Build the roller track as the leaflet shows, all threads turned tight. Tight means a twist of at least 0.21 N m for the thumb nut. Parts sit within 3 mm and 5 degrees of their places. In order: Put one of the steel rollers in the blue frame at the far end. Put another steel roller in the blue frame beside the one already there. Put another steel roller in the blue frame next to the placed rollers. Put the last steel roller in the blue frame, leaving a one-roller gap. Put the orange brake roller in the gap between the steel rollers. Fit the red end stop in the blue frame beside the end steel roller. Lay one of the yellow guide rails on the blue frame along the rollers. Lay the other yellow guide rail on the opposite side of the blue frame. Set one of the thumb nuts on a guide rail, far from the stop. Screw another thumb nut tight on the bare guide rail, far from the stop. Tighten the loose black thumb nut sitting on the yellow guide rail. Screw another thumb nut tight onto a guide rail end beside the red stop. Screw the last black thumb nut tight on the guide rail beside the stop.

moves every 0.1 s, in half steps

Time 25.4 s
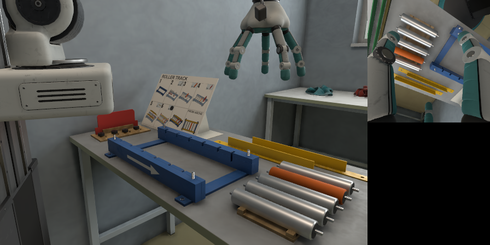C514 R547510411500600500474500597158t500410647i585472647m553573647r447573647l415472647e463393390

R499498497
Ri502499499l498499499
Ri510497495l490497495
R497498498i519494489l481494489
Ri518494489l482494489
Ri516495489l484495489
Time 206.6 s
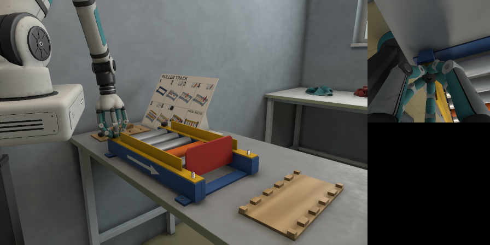C514 R433572495509599488585486449023t500482646i514488644m517511646r492519646l481501646e421424447

Ri485524487m473488484r505471482l531489481
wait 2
Ri485522487r511474482l532493480
Rt500516491i484515489m480486486r510478485l529498482
Rt500507497i494508497m492494496r504490495l512499495
Rt500499500i500500501m500501500r500499500l500499500
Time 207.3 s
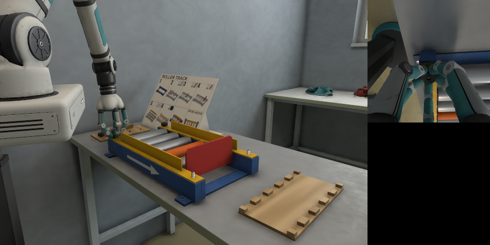C514 R434572495509599489595488471023t500482646i515491645m513514647r487517647l480497647e421424447

Ri501500500r499500500l500499500
Rm500501500l500499500
R500486496t500500499i501501499m500501499r499500499l500499499
R499470497500500500500t500498499i502501499m500502499r499501499l498498499
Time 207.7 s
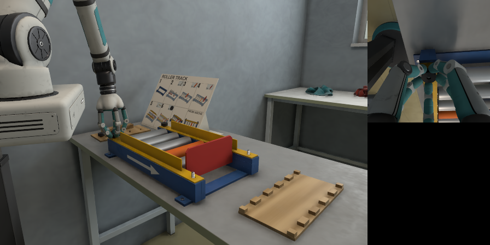C514 R434571495509599488595488470027t500480647i518489645m515516647r486518647l478497647e421423447

R498458503500492500500t500494499i506501499m502506499r497505499l495497499
R494456513500480500500t500493500i508500501r498504500l495496500
R490470534502454501500t500495501i506501502
R483488556503428502500i504501502l499497501
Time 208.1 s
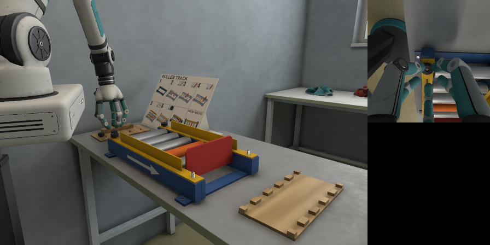C514 R433563498510599491598488487037t500474646i524491645m516521646r484521646l474493646e419420442

R479504570502410504500m500501500l500498500
R479512574501402506500
R480516573501400506500
R480518573501402506500
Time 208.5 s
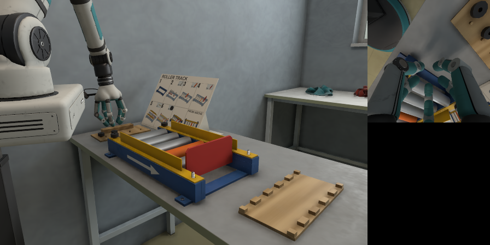C514 R428566514510599499584492553038t500473647i525492646m516522646r484522646l474492647e418425449

R478520571500404507500
R479522570498404506500
R481522571500406504500
R481522571500406504500
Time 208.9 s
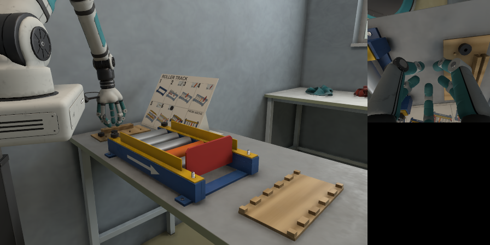C514 R424571530505600503530495595038t500473647i525492646m516522646r484522646l474492646e417434458

R481524571497404505500
R481524571496404502500
R479524570496408502500
R482518558497424501500
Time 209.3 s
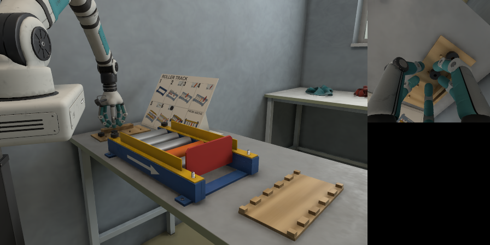C514 R420576546500600501461499592038t500473647i525492646m516522646r484522646l474492646e417446467

R487514539499446502500
R493506519500468500500
R498502506
hold
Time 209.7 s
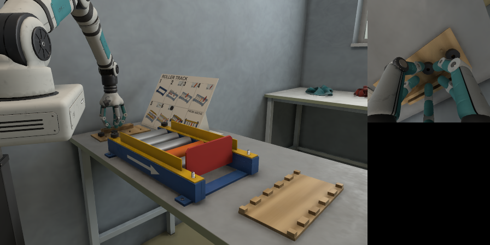C514 R418578552500600500438500578038t500473647i525492646m516522646r484522646l474492646e416452471

R499498497502500501500
hold
hold
R501500498
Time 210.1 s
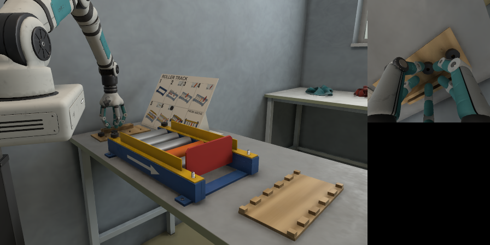C514 R418578552499600501438499578038t500473647i525492646m516522646r484522646l474492646e416452471

R501508498
R503518499498500499500
R501524498
R501524498
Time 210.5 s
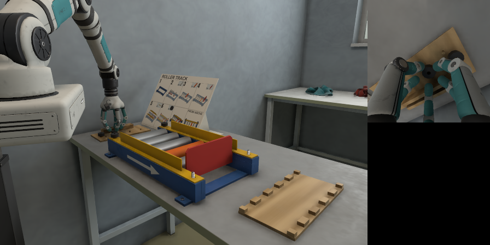C514 R418583552500600500438500578038t500473647i525492646m516522646r484522646l474492646e416455472

R499520497
R499516497
hold
R499500497
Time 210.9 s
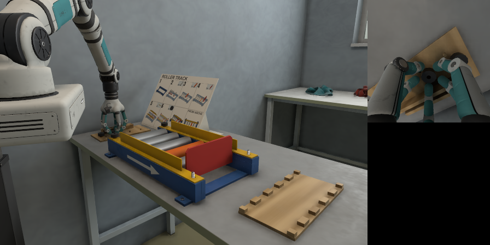C514 R418586552500600500438500578038t500473647i525492646m516522646r484522646l474492646e416457473

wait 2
Rt500502500i499501500m499500500r501499500l501500500
Rt500505500i496502500m497497500r503497500l504501500
Rt500505500
Rt500505500i495501500m498497500r503496500l505502500
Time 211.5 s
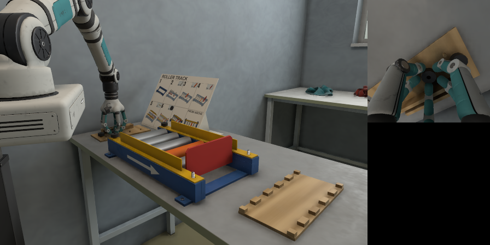C514 R418586552500600500438500578032t500477647i523493647m514520646r486520646l476492647e416457473

Rt500505500i495501500m498496500r502496500l505502500
Rt500505500i495501500m498496500r502496500l505502500
Rt500501500i495502500m497496500r501498500l505502500
Rt500503498i496501498m498498498r502497498l504501498
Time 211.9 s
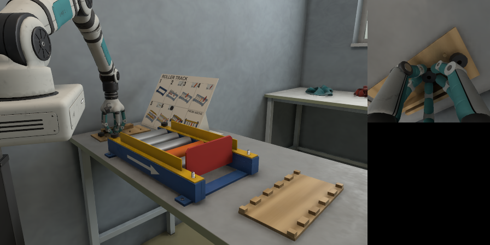C514 R418586552500600500438500578026t500480647i519494648m513517647r487517647l480493648e416457473

Rt500508496i490503494m494493495r506491495l510503494
Rt500512493i485505490m491488491r510487491l516505490
R501496498t500512493i484505490m490487491r510486490l516506490
R501482498t500511494r510486491
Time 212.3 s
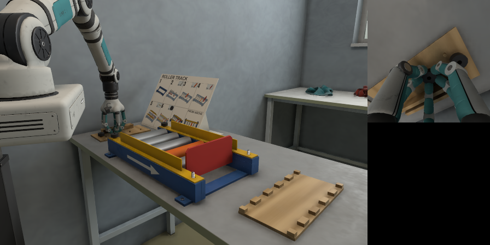C514 R418585552500600500438500578023t500482646i518495646m512517646r488517646l482494646e416457473

R502466497i485504492
R508454491500498500500l515506492
R522450481
R544452464500496500500
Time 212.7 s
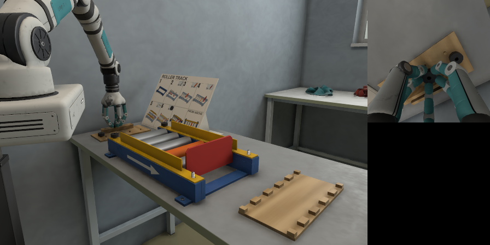C514 R423575548500600500437500577023t500482646i518495646m512517646r488517646l481494646e419448468

R566458449500494500500
R576464440500492500500
R581470436500492500500
R582474434498492499500
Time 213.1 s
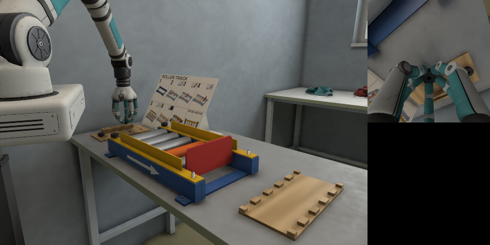C514 R438569536500600501433499574023t500482646i518495646m512517646r488517646l481494646e425439462

R583476432498492499500
R585478433500492500500
R585480433500494500500
R582482434498494499500
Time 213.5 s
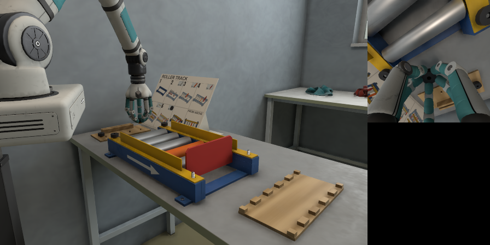C514 R456565522499600501429499570023t500482646i518495646m512517646r488517646l482494646e433432453

R582482434498492499500i484503492
R583482432498492499500
R583484432498492499500
R583484432499492497500
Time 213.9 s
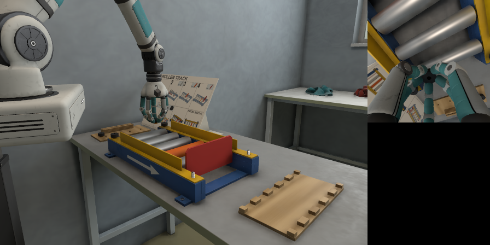C514 R474562508500600500425500566023t500482646i518494646m512517646r488517646l481494646e440427445

R583484432501492498500
R583486432500492500500
R585486433498492499500
R585486433498492499500
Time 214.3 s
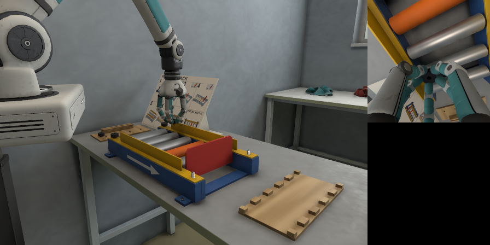C514 R493559494500600500421500561023t500482646i518494646m512517646r488517646l481494646e448425437

R583486432500492500500i484503491r510486491l514507491
R583486432500494500500
R583486432499494497500
R583486432499492497500
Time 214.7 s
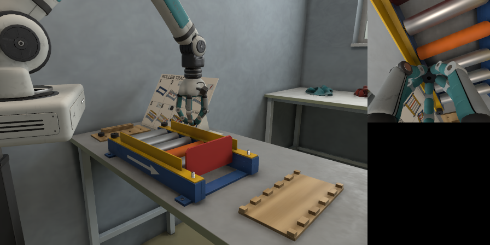C514 R511557479500600500418500557023t500482646i518494646m513516646r489517646l481494646e455424430

R582486434498492499500
R582486434500492500500m489489492
R583488432500492500500
R585490431498492499500
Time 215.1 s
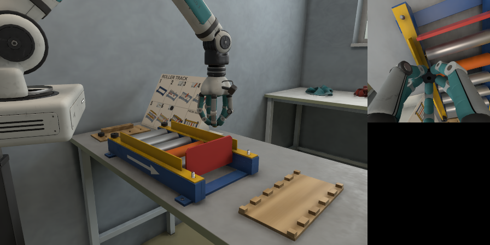C514 R529554465499600500414499552023t500482646i518494646m512517646r489517646l481494646e462426424

R583492432499492497500
R582502434501492498500
R579516436500494500500
R564536448498494499500
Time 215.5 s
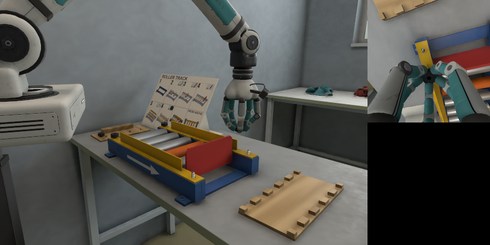C514 R546557452499600500412499547023t500482646i518494646m512517646r489517646l481494646e471431418

R545550462
R523548479
R509536489
R500518496
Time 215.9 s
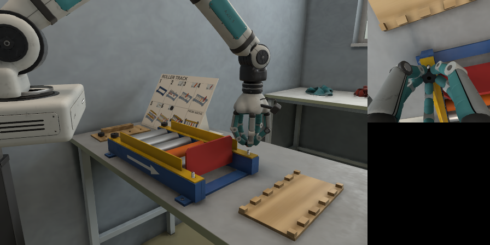C514 R551566448500600500411500546023t500482646i518494646m512517646r489517646l481494646e478438418

hold
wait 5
R497498498
hold
hold
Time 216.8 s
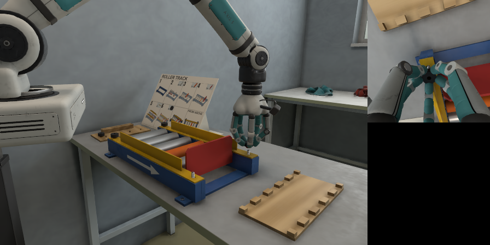C514 R551566448500600500411500546023t500482646i518494646m512517646r489517646l481494646e478438418

hold
R498504499
R498510499500498500500t500510495i485504491m488489492r509485490l514506492
R498516499
R499516497
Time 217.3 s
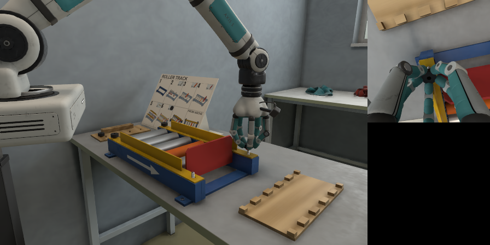C514 R551568448500600500411500545023t500482646i518495646m512517646r488516646l481494646e479439419

R499516497
R498514499
R498506499
hold
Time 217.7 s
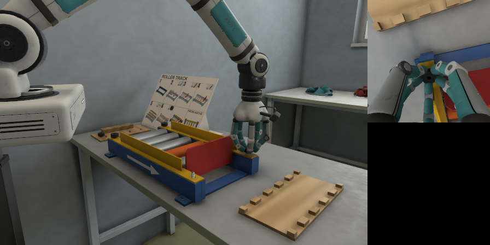C514 R551571448500600500411500545023t500482646i518494646m512517646r488516646l481493646e480441419

hold
R498500499502530504500t500510495i485503492m490490492r509487491l513507492
R498500499505560508500
R498500499504574512500t500509495i486503493m490490493r509488492l512507493
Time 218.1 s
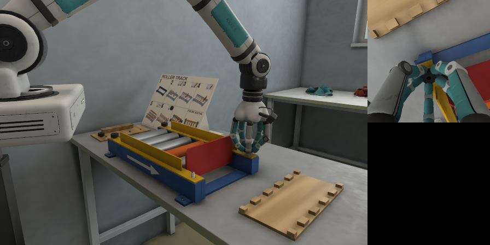C514 R551571448498600501422497563023t500482646i518494646m512517645r488516646l481494646e481441418

R498500499502578515500t500509496m490491494r508488493
R498500499501574513500i487503493l511506494
R497500501499568509500
R497500501498574511500
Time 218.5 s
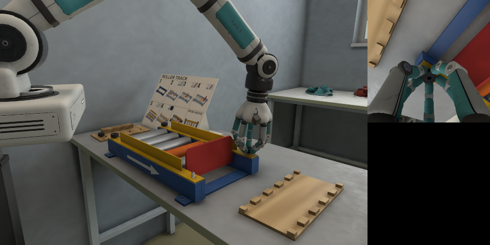C514 R551571447491600505465492593024t500482646i519494646m513517646r489517646l482494645e483443417

R499502502496586514500
R500502500494598517500
R500500500492604521500
R499502502489600517500
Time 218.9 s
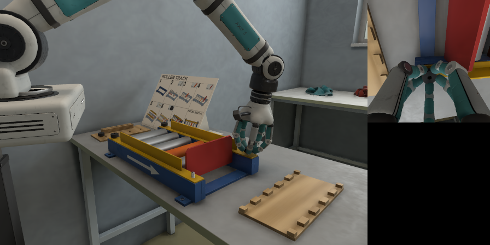C514 R551571447485598508533497594024t500482646i519493647m514517646r490517645l482494645e485446416

R499502502489592514500t500508496i486505492m488491492r506488493l509505496
R497500501485594512500
R497500501483600513500
R497500501483604513500
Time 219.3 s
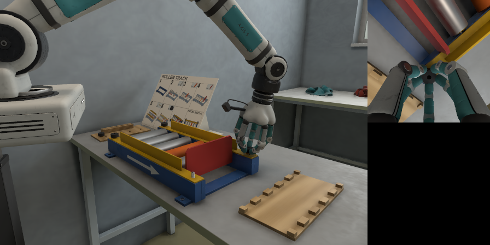C514 R551571448482598509586511550023t500481647i519493647m513516645r489515645l482493646e486447416

R497502501484606511500t500510495m489493494r506490495
R497502501482606510500
R498500499481606511500
R498500499481606511500
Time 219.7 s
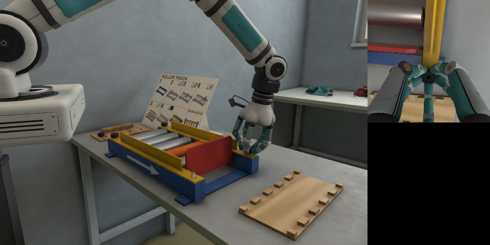C514 R551571448483598509595519475023t500480647i519493646m512515645r488515645l481493646e486447416

R498502499481604511500m491494495l512507493
R498500499483604513500
R497500498483606513500
R497500498481606511500t500511494i488503494m493494497l513507492
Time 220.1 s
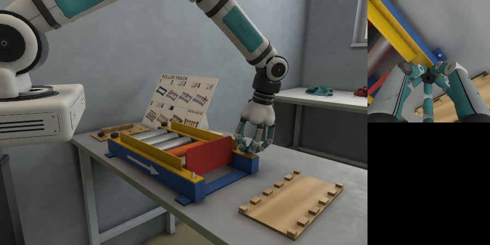C514 R551571448482598509548517414023t500480647i518494645m511516644r487515645l480493647e486447416

R497500498481604511500
R497500498481604511500
R497500498481604511500
R497502498481604511500
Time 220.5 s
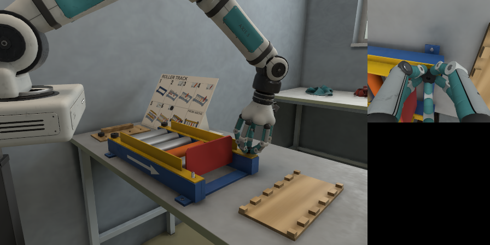C514 R551571448482598509473504404023t500482646i517495645m511516645r487517647l479494647e486447416

R497502498481604511500i489501495r509488492l515506491
R497502498482600510500
R494500498485586509500
R494500498490564508500t500508496i489501496m492491494
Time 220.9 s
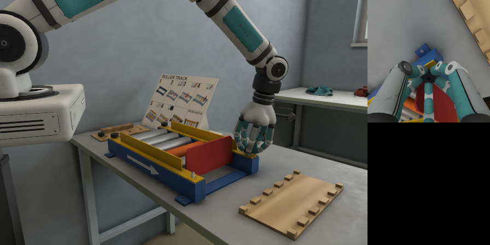C514 R551571448483598509417490446024t500482646i518495644m512517646r488517647l480494646e486447416

R496502500494532506500
R496500500498510503500i489501496m491491494r509486491l514505492
hold
hold
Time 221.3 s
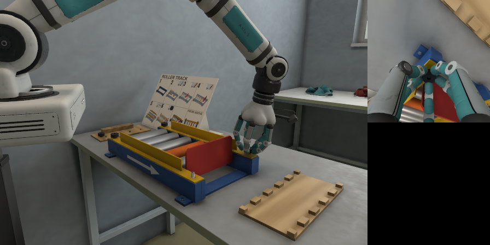C514 R551571448482598509410488459024t500483645i518495645m512517646r488518647l480495646e486447416

R498498499500500500500
hold
hold
hold
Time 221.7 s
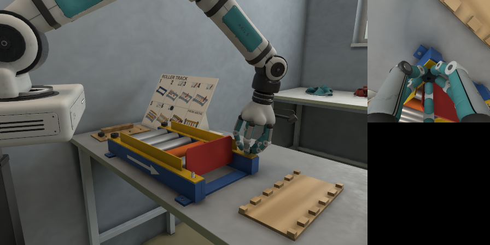C514 R551571448483598509409488460024t500483645i518495645m512517646r488518647l480495646e486447416

R498498499500500500500
Ri490501496r509485490
hold
hold
R497500498502498504500t500506497i492500497m491493495r508487492l512504493
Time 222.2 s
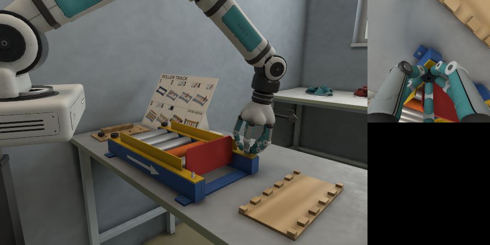C514 R551571448484598508409488460024t500483645i518495645m512517646r488518647l480495646e485447416

R496502500504498505500t500503499i496500499m496497498r503494497l505502498
Rt500499500i500500501m501500500r500501500l499500500
R496502500502494504500i501500500
R496502500506472499500t500499500m500501500r500501500
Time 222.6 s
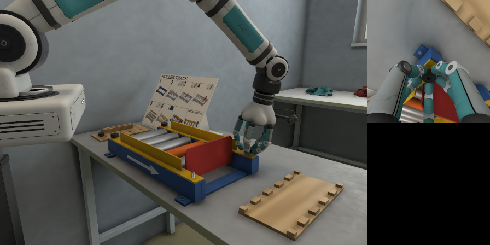C514 R551571448482598509410487457027t500481646i520495646m513518646r487519647l479494647e486447416

R497500498512444496500t500499500m500501500r499501500l499500500
R497498498516420494500t500498500i501498500m501502500r499502500l498499500
R497498498517404492500t500493500i505496500m503504500r497504500l495498500
R496498500520398491500t500492500i506495500
